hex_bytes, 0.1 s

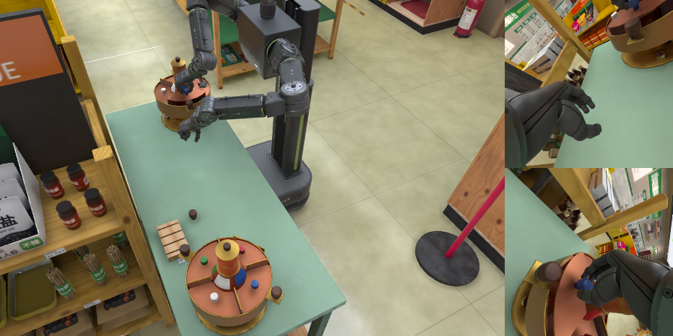R -270 957 1321, -1 94 34, -100 -1 -2, 15, tips 13 23 104, 20 51 105, 6 50 105, -8 36 47, -18 35 43. L -224 997 1070, 0 100 0, 94 -1 -35, 27, tips 12 -19 104, 20 -59 105, 5 -59 105, -8 -34 55, -18 -33 50. Base. Camera 1170, 1 74 68, 100 -1 0

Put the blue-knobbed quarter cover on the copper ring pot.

7FE80A81B800815805FEA800800800800800800800800800800800800800800800800800800800800800A8F800800800800800800800800800800800800800800800800800800
